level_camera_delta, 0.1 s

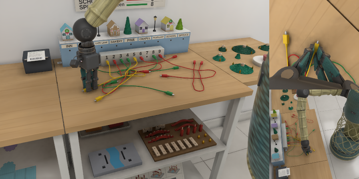R -173 479 840, 1 100 0, -65 1 76, 11. Camera 1299, 1 51 86, 100 -2 0

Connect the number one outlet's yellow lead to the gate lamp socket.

R500499500500500500489
